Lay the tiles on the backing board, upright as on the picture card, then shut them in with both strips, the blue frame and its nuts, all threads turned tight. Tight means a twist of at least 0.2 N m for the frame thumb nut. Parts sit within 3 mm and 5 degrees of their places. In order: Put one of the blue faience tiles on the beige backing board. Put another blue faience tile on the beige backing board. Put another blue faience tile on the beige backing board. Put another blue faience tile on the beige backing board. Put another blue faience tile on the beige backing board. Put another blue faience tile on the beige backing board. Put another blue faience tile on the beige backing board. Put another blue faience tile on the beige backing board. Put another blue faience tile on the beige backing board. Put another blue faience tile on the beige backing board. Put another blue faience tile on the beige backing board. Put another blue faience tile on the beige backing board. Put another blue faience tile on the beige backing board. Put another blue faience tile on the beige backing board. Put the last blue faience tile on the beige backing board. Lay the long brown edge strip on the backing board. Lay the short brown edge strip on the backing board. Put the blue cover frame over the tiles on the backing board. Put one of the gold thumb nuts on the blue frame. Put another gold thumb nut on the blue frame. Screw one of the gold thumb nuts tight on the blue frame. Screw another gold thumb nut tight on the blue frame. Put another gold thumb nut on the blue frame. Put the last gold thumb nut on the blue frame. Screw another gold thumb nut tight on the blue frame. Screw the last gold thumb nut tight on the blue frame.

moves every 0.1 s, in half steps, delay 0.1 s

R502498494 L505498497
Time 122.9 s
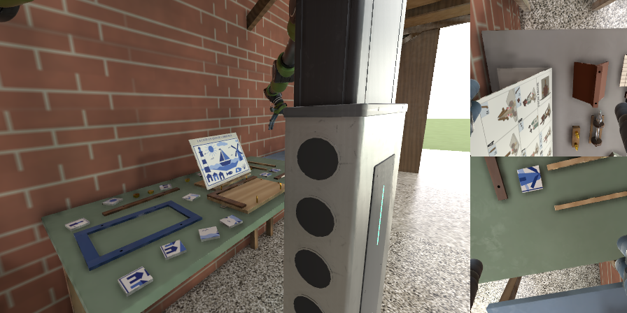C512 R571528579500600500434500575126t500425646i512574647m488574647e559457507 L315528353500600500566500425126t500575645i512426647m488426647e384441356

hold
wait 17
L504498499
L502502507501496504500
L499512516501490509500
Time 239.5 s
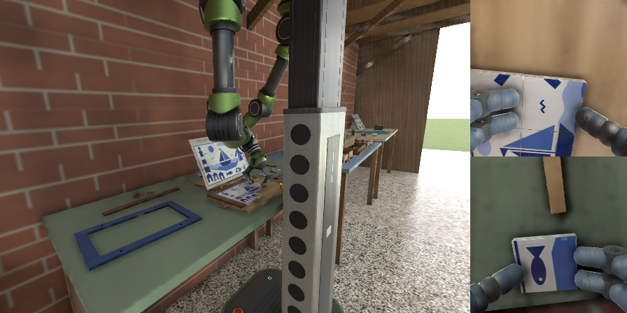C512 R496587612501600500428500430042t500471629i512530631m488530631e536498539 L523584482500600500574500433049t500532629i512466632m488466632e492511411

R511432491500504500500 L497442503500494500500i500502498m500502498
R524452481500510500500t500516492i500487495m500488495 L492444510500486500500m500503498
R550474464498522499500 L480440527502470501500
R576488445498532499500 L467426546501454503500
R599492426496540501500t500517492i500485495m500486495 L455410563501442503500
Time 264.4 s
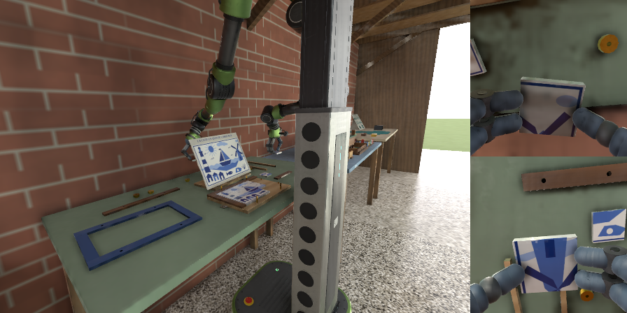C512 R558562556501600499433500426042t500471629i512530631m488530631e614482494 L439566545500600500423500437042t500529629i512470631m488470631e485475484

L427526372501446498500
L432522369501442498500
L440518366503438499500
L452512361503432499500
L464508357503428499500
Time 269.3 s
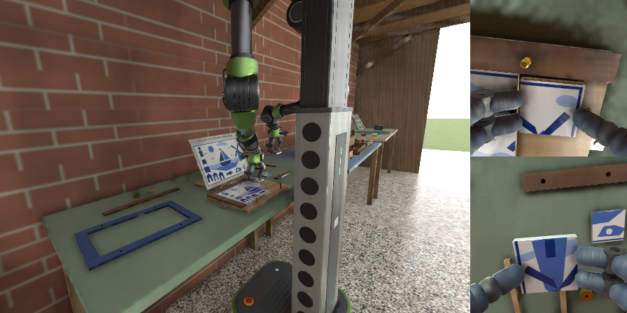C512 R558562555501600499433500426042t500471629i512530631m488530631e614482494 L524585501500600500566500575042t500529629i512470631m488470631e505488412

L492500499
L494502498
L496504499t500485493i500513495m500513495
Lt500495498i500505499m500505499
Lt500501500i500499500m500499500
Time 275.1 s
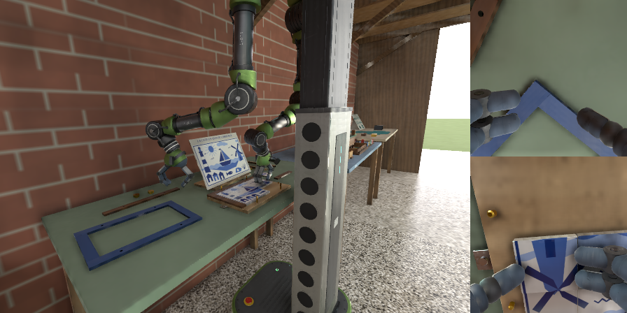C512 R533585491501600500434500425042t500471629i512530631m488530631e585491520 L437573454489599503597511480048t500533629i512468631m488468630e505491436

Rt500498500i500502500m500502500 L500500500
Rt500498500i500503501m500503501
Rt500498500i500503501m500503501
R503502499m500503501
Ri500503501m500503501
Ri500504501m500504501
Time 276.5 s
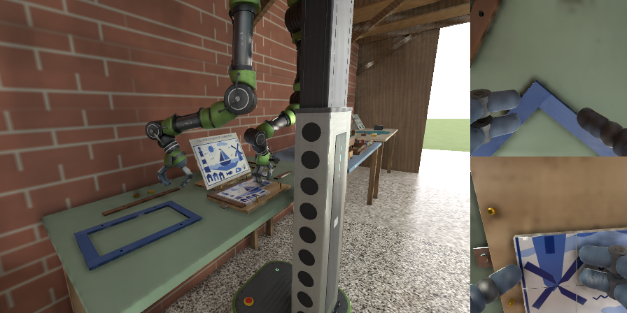C512 R532584491500600499434500424050t500468629i512535633m488535632e586491520 L436573454489599503597511480048t500533629i512468631m488468630e505491436

R502450511496498505500i500497498
R504464525i500497498m500497499
R509480554499496502500m500498499
R513492585503494499500
R518498614504496495500
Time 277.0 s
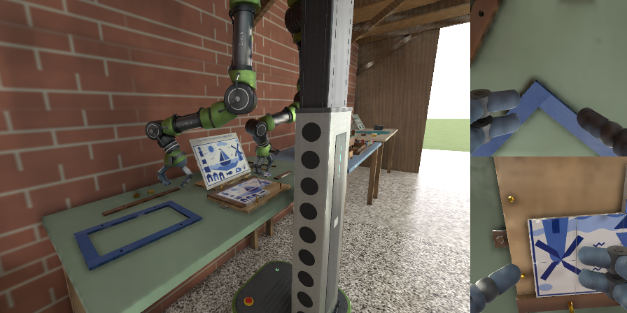C512 R533575496498600497436497424049t500467630i512533631m488533631e593490524 L436573454489599503597511480048t500533629i512468631m488468630e505491436

R521500630504500495500
R527502638
R529502632504502499500
R526508610504502501500
R520516583504502501500
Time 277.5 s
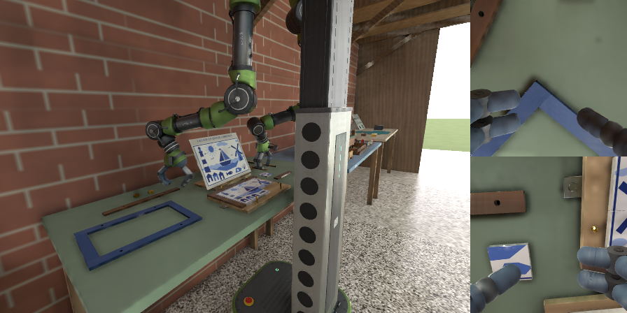C512 R538575525501600498436499423048t500467630i512533631m488532631e606488520 L436573454489599503597511480048t500533629i512468631m488468630e505491436

R513532549
R507544523
R501540509
R501528503
hold
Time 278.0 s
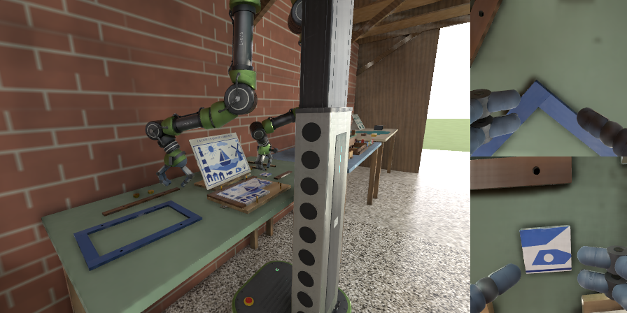C512 R540582536501600499435500424048t500467630i512533631m488532631e605488515 L436573454489599503597511480048t500533629i512468631m488468630e505491436

hold
hold
R503504499
R503510499
R503520499
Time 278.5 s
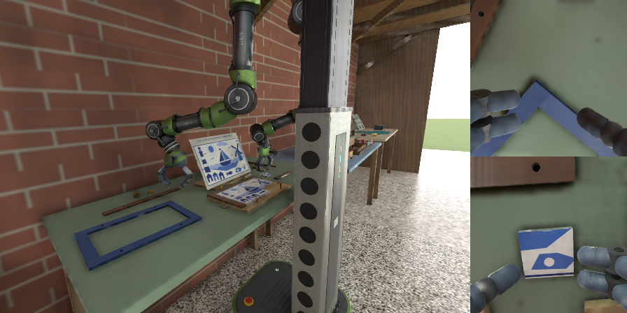C512 R540585536501600500435500424048t500467630i512533631m488532631e604488515 L436573454489599503597511480048t500533629i512468631m488468630e505491436

R503528499
R503526499
R503518499
hold
hold
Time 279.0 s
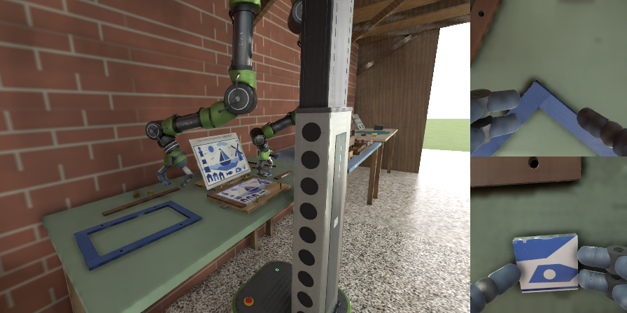C512 R541590536501600500435500424048t500467630i512533631m488532631e602489515 L436573454489599503597511480048t500533629i512468631m488468630e505491436

R500500500
Rt500499500i500495500m500495500
hold
Rm500499500
Rt500505498i500500499m500500499
R503500499
R503498499t500507498i500499499m500498499
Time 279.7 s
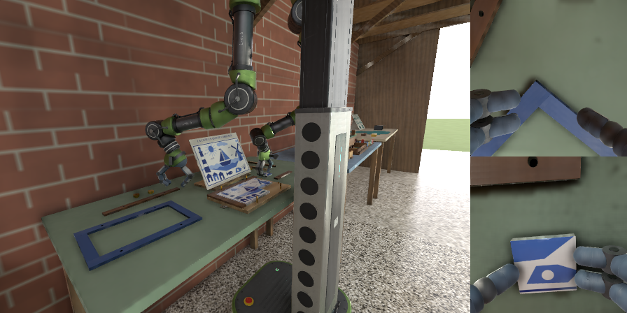C512 R541590536501600500435500424046t500466630i512530631m488530631e602489515 L436573454489599503597511480048t500533629i512468631m488468630e505491436

Ri500498499
Ri500497499
Rm500497499
Rt500504499i500496499m500496499
hold
Rt500505499i500495499m500495499
R502498501t500506499
R502496501t500507498i500494499m500494499
R502492501t500508497i500494498m500494498
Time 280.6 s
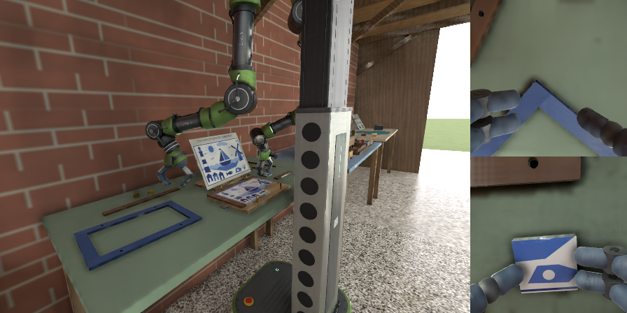C512 R541589536501600500435500424042t500470629i512530631m488530630e602489515 L436573454489599503597511480048t500533629i512468631m488468630e505491436

R501486498
R501468498t500509497i500493498m500493498
R501442498t500510496i500492498m500492498
R503430497500504500500
R504440493499510502500t500511495i500491497m500491497
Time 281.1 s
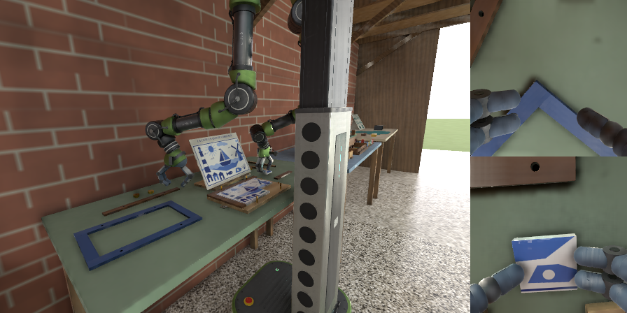C512 R540584536501600500435500424042t500470629i512530631m488530631e605488515 L436573454489599503597511480048t500533629i512468631m488468630e505491436

R508460482499522504500t500512495
R513480467498542506500i500490496m500490496
R517490449498562506500t500513494
R522496436496578507500t500514494i500489496m500489496
R523496426496588507500
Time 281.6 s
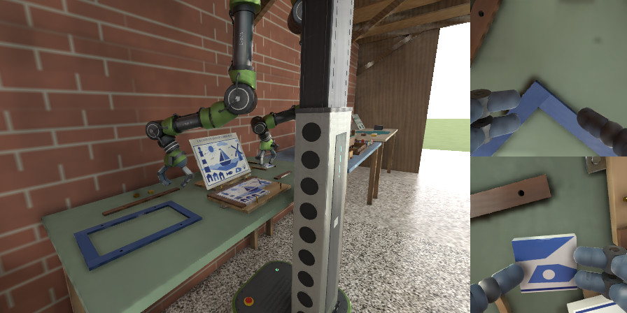C512 R542575531497600499419497442042t500470629i512530631m488530631e610487516 L436573454489599503597511480048t500533629i512468631m488468630e505491436

R523498421495594503500
R516498421494596498500t500515493i500488496m500488496
R510498421493596496500
R504498419494596494500t500517492i500487495m500487495
R500498420496596494500
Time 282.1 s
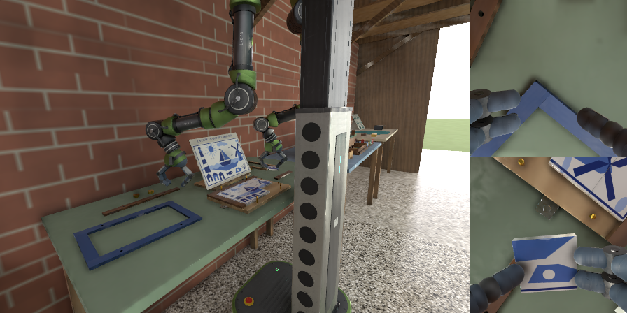C512 R546574513495600500401495511042t500470629i512530631m488530631e612486519 L436573454489599503597511480048t500533629i512468631m488468630e505491436

R495498420497596495500
R490496423499598497500t500518491i500486495m500486495
R487494426498598499500
R484492429500598500500t500519490i500485494m500485494
R483492433500596500500
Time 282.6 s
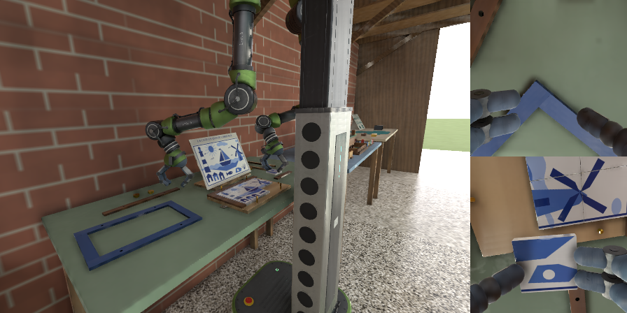C512 R545574496499600503436497577042t500470629i512530631m488530631e612486524 L436573454489599503597511480048t500533629i512468631m488468630e505491436

R479494438502596501500t500520490i500484494m500484494
R479494444502594501500
R479498449504592501500
R482500454501586503500
R484504459499580504500
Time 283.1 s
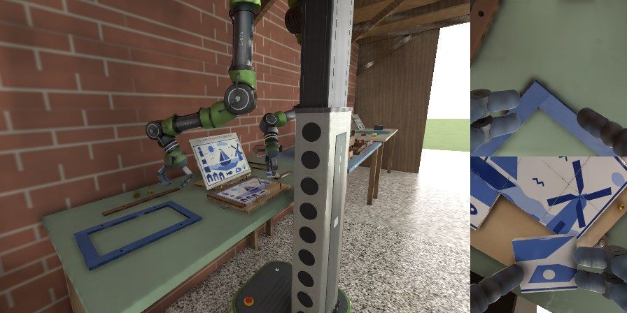C512 R540573482503600506505494600042t500471629i512530631m488530631e611485532 L436573454489599503597511480048t500533629i512468631m488468630e505491436

R486506466496572505500
R488510468496564507500
R490512473493552508500
R493516478491538508500
R498524487494524504500
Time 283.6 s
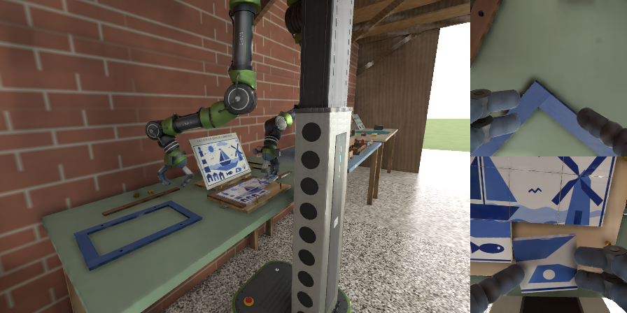C512 R537574475503600503557496582042t500471629i512530631m488530631e607485538 L436573454489599503597511480048t500533629i512468631m488468630e505491436

R501532492497512503500
R501532496
R501524498
R500514500
R502506501
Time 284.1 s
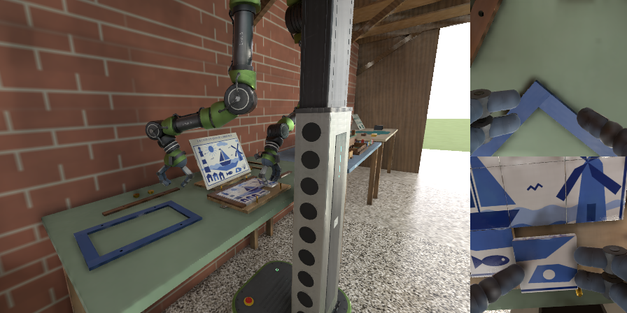C512 R536581473501600500566500575042t500471629i512530631m488530631e604486538 L436573454489599503597511480048t500533629i512468631m488468630e505491436

hold
hold
R501506498
R498514499
R496518499
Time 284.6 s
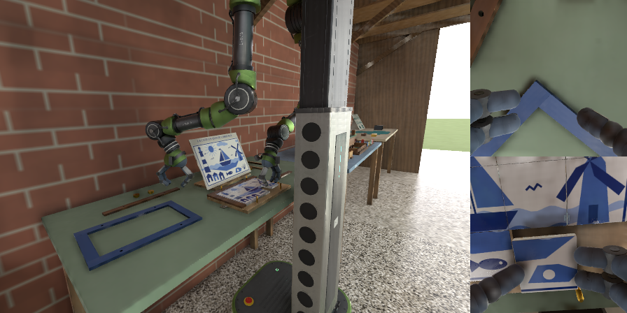C512 R536582473501600500566500575042t500471629i512530631m488530631e604486538 L436573454489599503597511480048t500533629i512468631m488468630e505491436

R494516498
R494510498
R496506499
R494502498
R494500498
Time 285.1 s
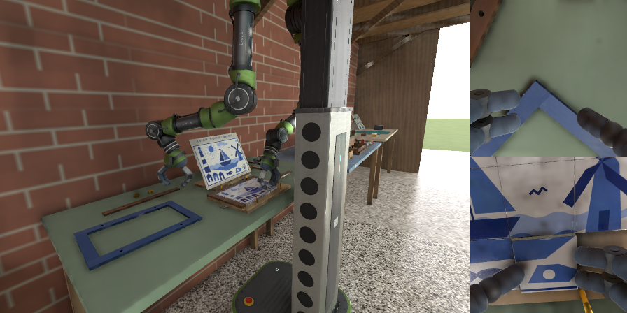C512 R535585473501600500566500575042t500471629i512530631m488530631e602487536 L436573454489599503597511480048t500533629i512468631m488468630e505491436

R496500499
R498502499t500515492i500487495m500487495
R498502499500498500500t500505498i500495499m500495499
Rt500499500i500501500m500501500
Rt500497500i500502500m500502500
